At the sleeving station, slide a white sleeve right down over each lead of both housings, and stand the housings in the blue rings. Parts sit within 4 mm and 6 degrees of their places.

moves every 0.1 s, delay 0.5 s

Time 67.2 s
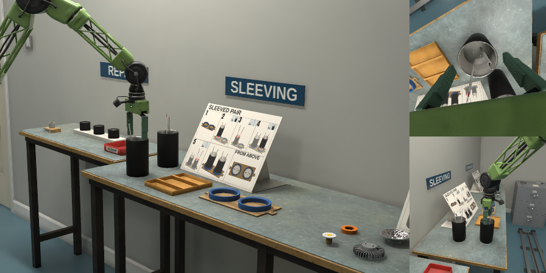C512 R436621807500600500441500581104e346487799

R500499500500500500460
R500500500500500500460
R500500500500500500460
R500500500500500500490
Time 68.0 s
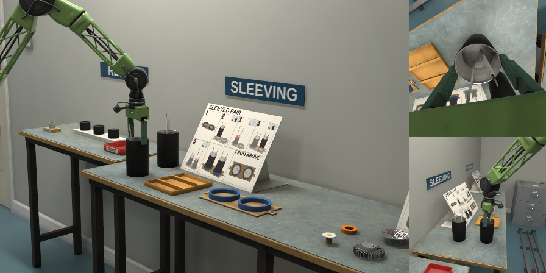C512 R436624807500600500441500581089e347487799

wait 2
R500498500
R500491500e500491500
R500482500e500482500
R500476500e500478500
R500476500e499478500
R500479500e500479500
R499487500e501485500
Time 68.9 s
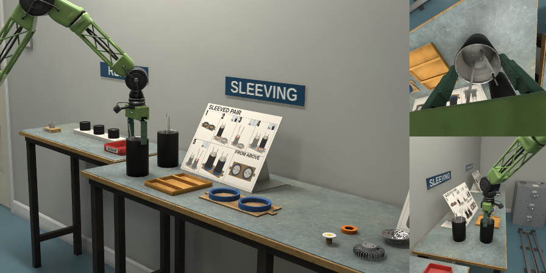C512 R436624807500600500441500581089e347486799

hold
R500499500
hold
hold
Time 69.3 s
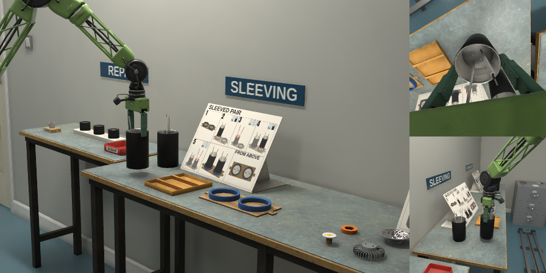C512 R436614807500600500441500581089e346476799

hold
R505499495500501500500
R511499489500503500500
R519499479500506501500
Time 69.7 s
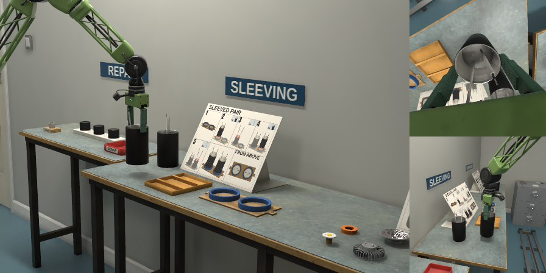C512 R436612807500600500441500581089e347475799

R527499470500508500500
R533500465500509500500
R534499464500510500500
R535499463500510500500
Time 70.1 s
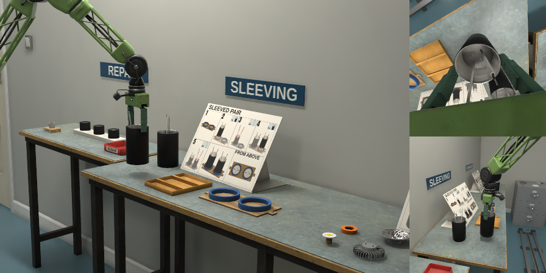C512 R437612806500600500442500582089e348476798

R535500463500510499500
R535500463500510499500
R534499463500510500500
R535500463499511500500
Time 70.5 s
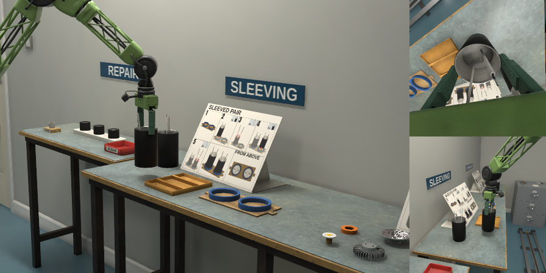C512 R449612793499600500453499588089e357482790

R535501464499510499500
R534500464500510499500
R534499463500510500500
R535500463500510500500
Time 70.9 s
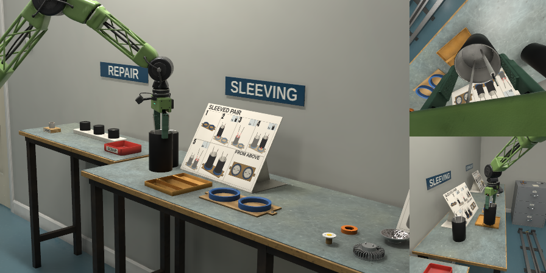C512 R465612776499600501467499594089e367490781

R535500463500510499500
R535500463500510499500
R535500464499510499500
R533501465499510500500
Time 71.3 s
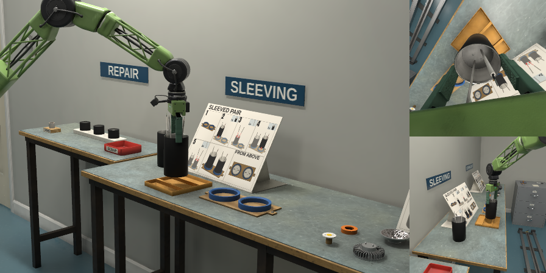C512 R480612760499600500483499598089e378501773

R530499468500509500500
R523500476500506499500
R514500486500504499500
R506498495
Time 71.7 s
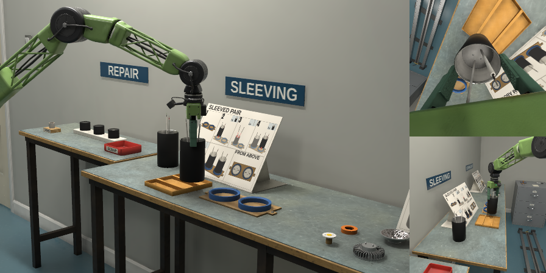C512 R496612744499600501498499600089e389516763

R502500498
hold
hold
B501499500
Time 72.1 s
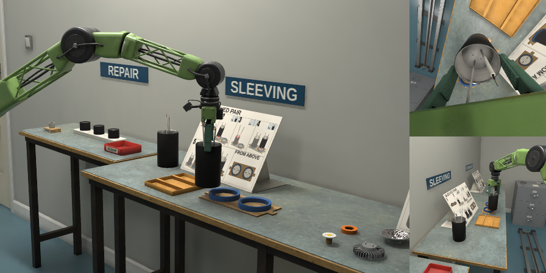C512 R507612732500600500509500600089e397529757

B505494501
B513484503
B522472504
B529463505
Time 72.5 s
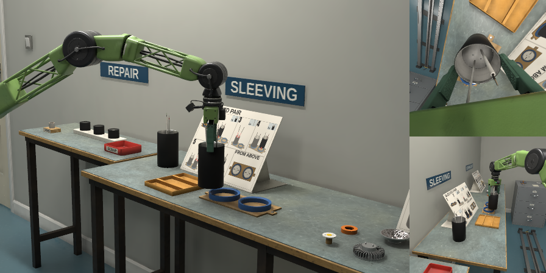C512 R508612731500600500511500599089e397530757

B534457507
B536454508
B535454507
B532457506
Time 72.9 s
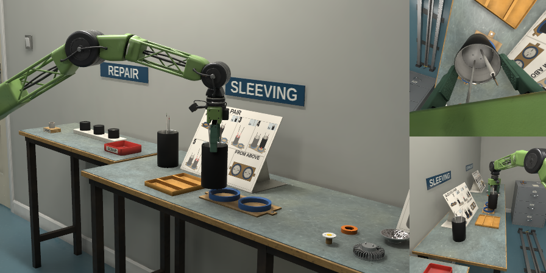C512 R514612727500600500510500600089e403530752

B527463505
B521472504
B513484503
hold
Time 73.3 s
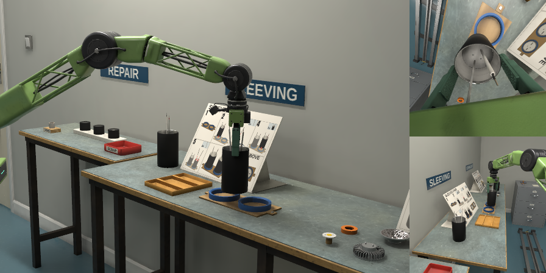C512 R533612715500600500508500600089e421530737

hold
hold
hold
hold
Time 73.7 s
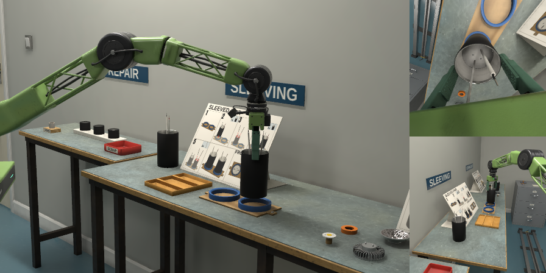C512 R545613707500600501506500600089e433530728

hold
R500504500
R500509499
R500514499
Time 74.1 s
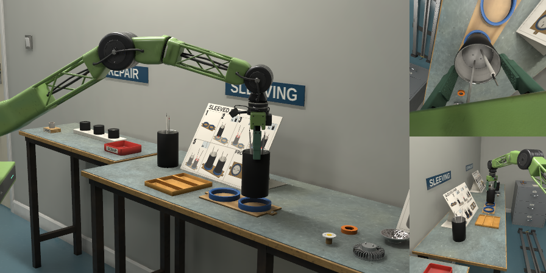C512 R545612707500600500506500600089e433530728

R500516499
R500515500
R500513500
R499509500
R499506500500500500515
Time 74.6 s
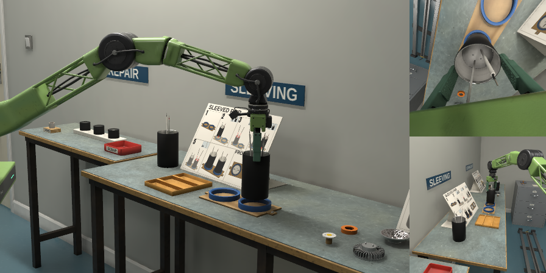C512 R545615707500600500506500600089e433531728

R500502500
hold
hold
hold
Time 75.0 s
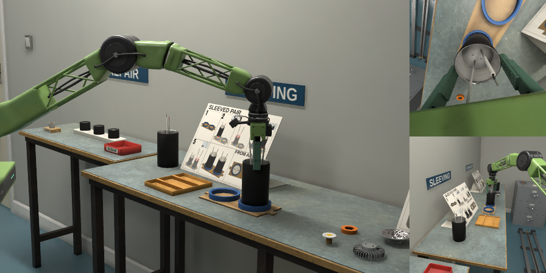C512 R545622707500600500506500600089e434532728

hold
R500495500
R500487500
R500475500
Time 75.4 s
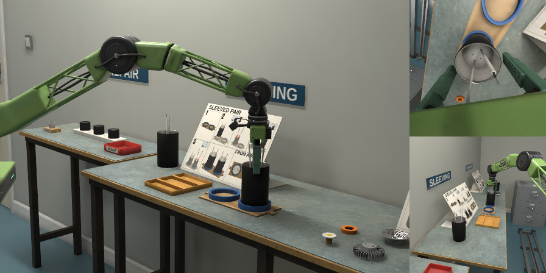C512 R545623707500600500506500600104e434532727

R500465500
R499456501
R498453503
R494459511
R489470520
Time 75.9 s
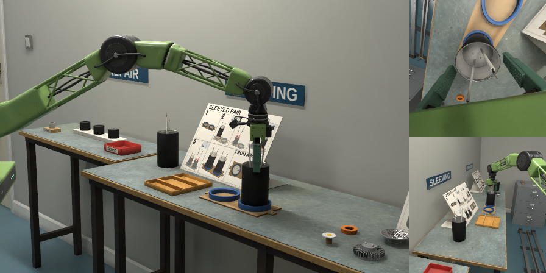C512 R545619707500600500506500600104e433531728

R482483531
R477492539
R474498544
R473500546500499500500
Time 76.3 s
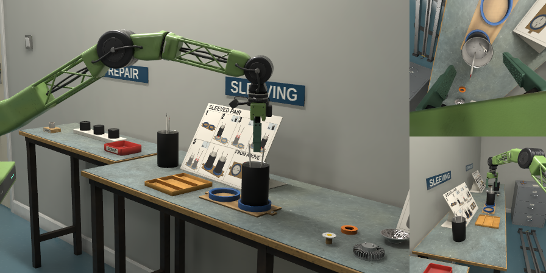C512 R544600708500600500506500600104e430525729

R472500546
R472500546
R473500546
R473500546
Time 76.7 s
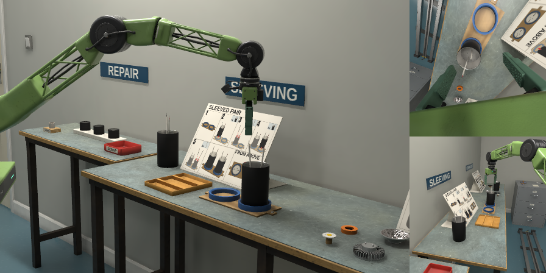C512 R535593722500600500506500600104e421511739

R473500546
R473500546
R473500546
R473501546
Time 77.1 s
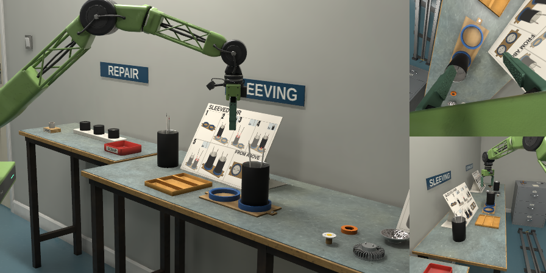C512 R523594743500600500506500600104e411498750

R473501546
R473501546
R473501546
R473502546
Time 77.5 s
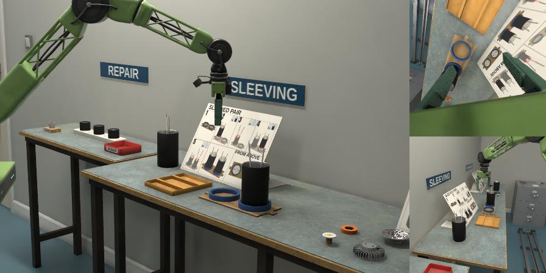C512 R511594763500600500506500600104e401490760

R473501547
R473501546
R473502546
R473502546
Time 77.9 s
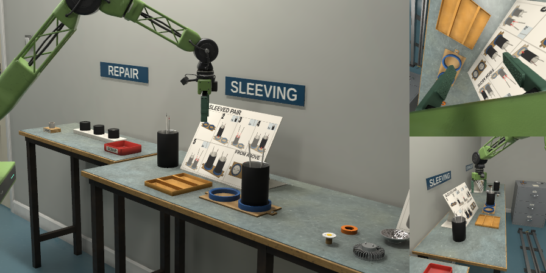C512 R499594783500600500506500600104e393484771

R473502546
R474502546
R473502546
R473502545
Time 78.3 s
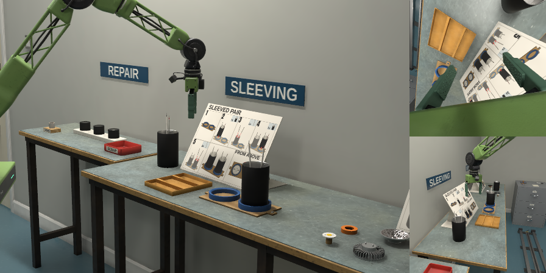C512 R487595804500600500506500600104e385480780

R476502541
R480501535
R486501524
R491501514
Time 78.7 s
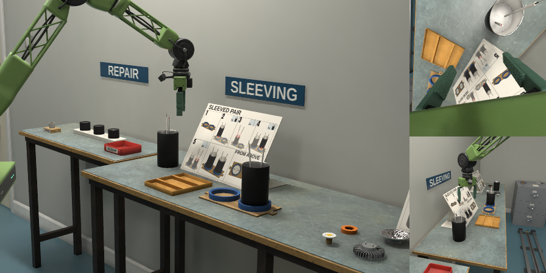C512 R475596824500600500506500600104e379477790

R496501507
hold
hold
hold
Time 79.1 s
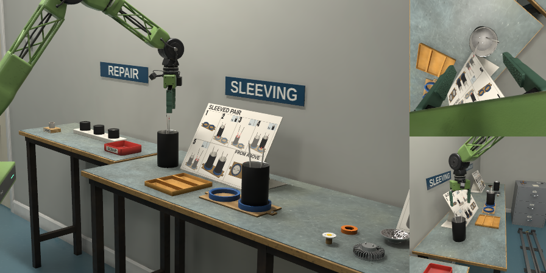C512 R465597841500600500506500600104e374477797

R500506500
R500514500
R500526500
R500535500
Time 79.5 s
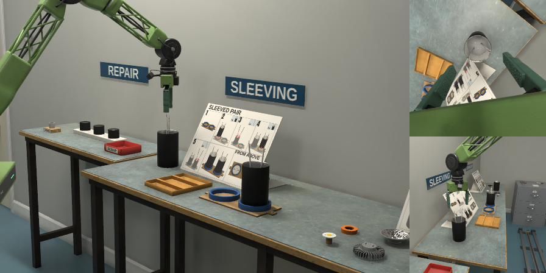C512 R464597843500600500506500600104e374477798

R500540500
R500539500
R500532500
R500524499
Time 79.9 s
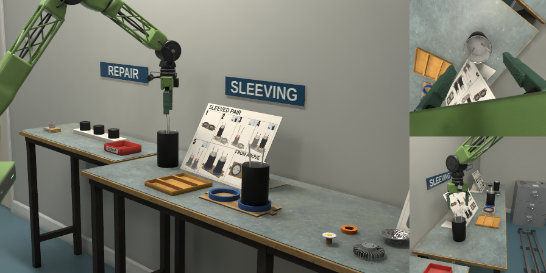C512 R464602843500600500506500600104e376478799

R500515500
R500508500
R500503500
hold
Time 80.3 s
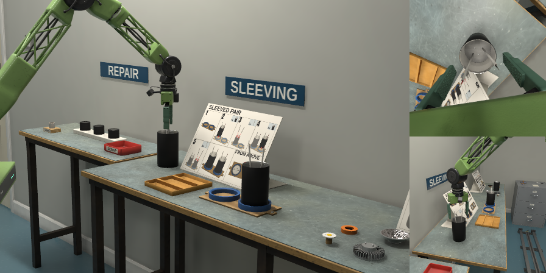C512 R464618843500600500506500600104e383484803

R500500500500499500460
R500500500500499500460
R500500500500500500460
R500500500500500500460
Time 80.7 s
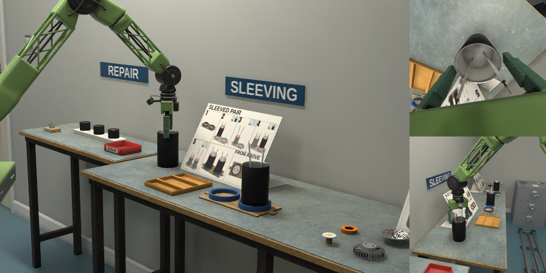C512 R464624843500600500506500600104e385486804

R500500500500500500490
R500500500500500500490
R500500500500500500490
hold
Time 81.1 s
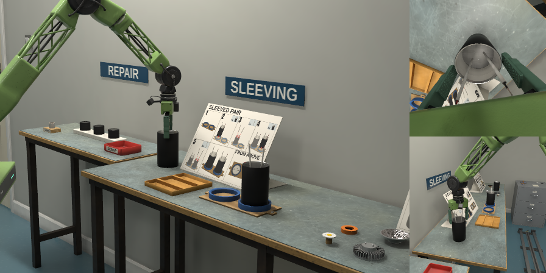C512 R464624843500600500505500600090e385486804

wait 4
R500495500
R500490500
R500481500
R500476500
R499478500
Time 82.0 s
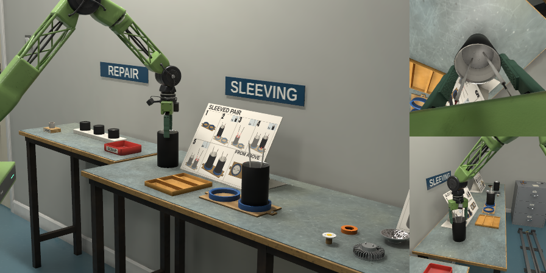C512 R464624843500600500505500600089e385486804

R500486500
R501494500
hold
hold
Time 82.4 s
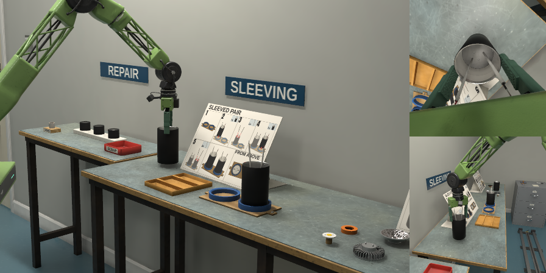C512 R464617843500600500505500600089e382483802

hold
hold
R495498494
R490497487500498500500
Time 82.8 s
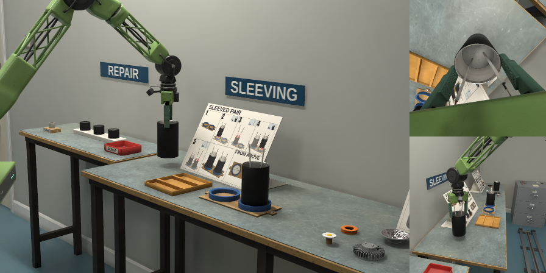C512 R464614843500600500505500600089e381482801

R482494476500496500500
R474495467500496500500
R471495461500495500500
R475496459500494501500
R489498460499494501500
R504499459499495500500
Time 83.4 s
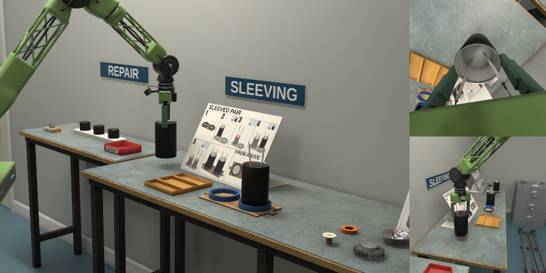C512 R459613837500600500502500600089e377478798

R520500460500495500500
R530499459500494500500
R534500460500494500500
R533499460500494500500
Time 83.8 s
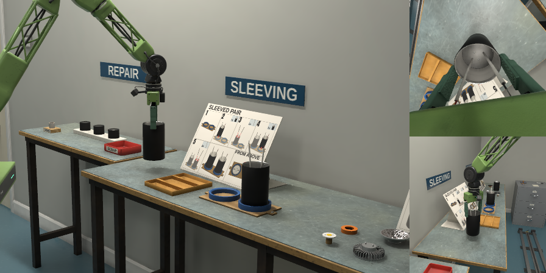C512 R450612820500600500493500600089e370472788

R534499460500494500500
R534500460499495500500
R534499459499495499500
R534500460500494499500
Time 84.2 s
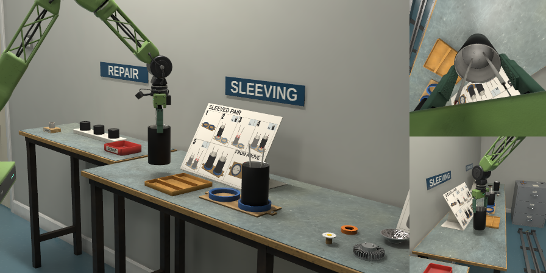C512 R461612802500600500485500599089e376474779

R534500460500494500500
R534500460500494500500
R534499460500494499500
R533499459500495499500
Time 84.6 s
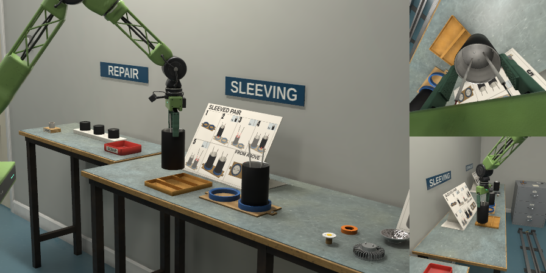C512 R476612784500600500476500597089e385478770

R533500460500495500500
R533500460500494500500
R534499460499494499500
R534500460499495499500
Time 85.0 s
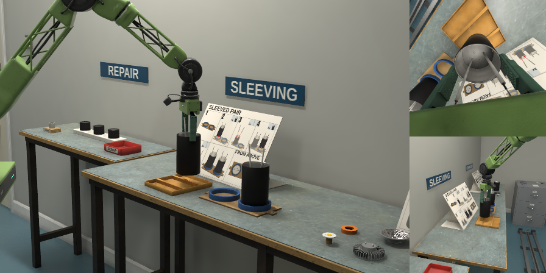C512 R491612766500600500467500594089e395485761

R532500462500495500500
R530500465500495500500
R522499474500496499500
R514499484
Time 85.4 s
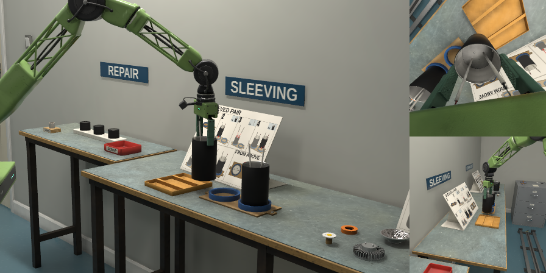C512 R506612749500600500459500591089e405493752

R506499493500499500500
hold
hold
hold
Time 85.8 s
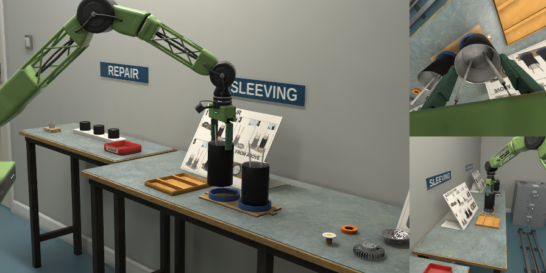C512 R519612734500600500453500588089e413502744

hold
hold
R499499500
hold
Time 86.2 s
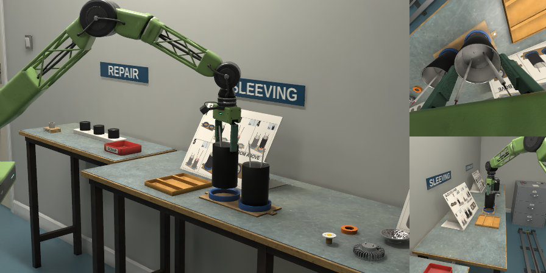C512 R520612732500600500452500588089e415503743

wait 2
R500504500
R500509500
R500514500
R500516500
R500516500
R500514500
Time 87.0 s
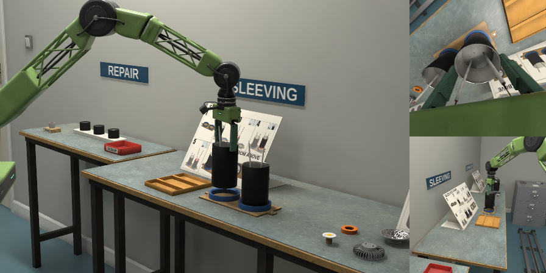C512 R520613732500600500452500588089e415503743

R500509500
R500507500500499500515
hold
hold
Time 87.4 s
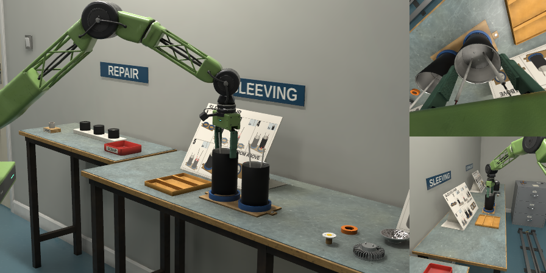C512 R520620732500600500452500588089e417506742

hold
hold
hold
R500496500
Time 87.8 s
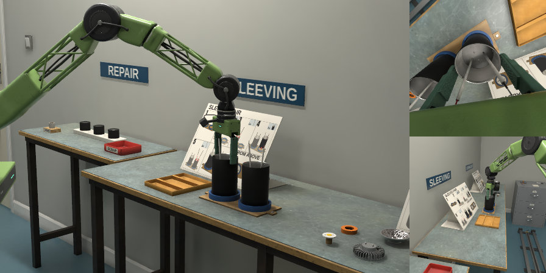C512 R520623732500600500451500587102e418507742

R500491500
R500482500
R500474500
R500466500
R500461500
R500458500
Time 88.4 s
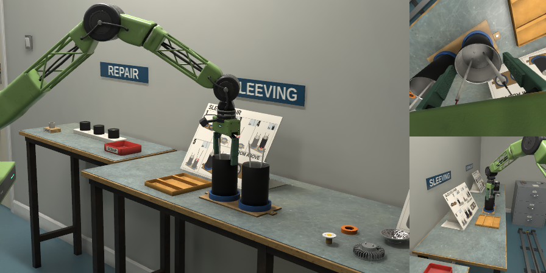C512 R520622732500600500451500587104e417506742

R500458500
R500464500
R500471500
R500480500
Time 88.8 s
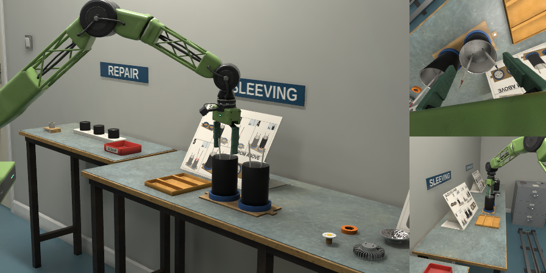C512 R520609732500600500451500587104e413502743

R501489500
R501495500
hold
hold
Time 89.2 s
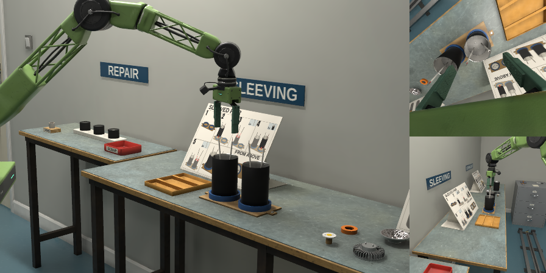C512 R520592732500600500451500587104e409498743

hold
hold
hold
hold
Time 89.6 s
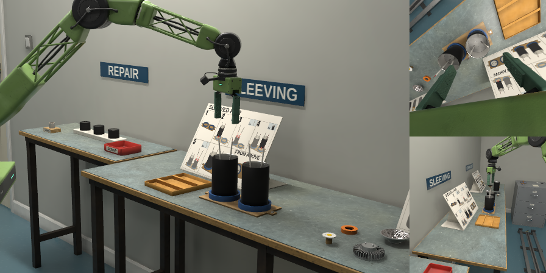C512 R520587732500600500451500587104e409497743

hold
hold
hold
hold
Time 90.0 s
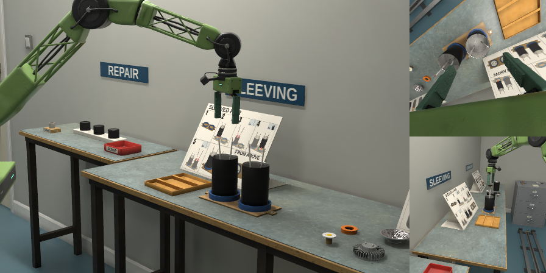C512 R520588732500600500451500587104e409497743

hold
hold
hold
hold
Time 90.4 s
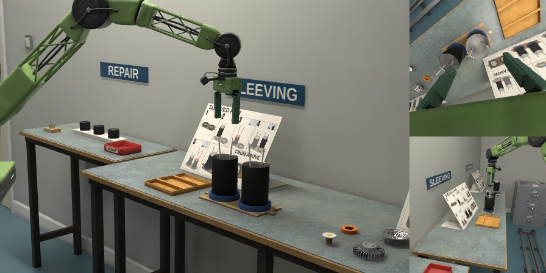C512 R520588732500600500451500587104e409497743

done
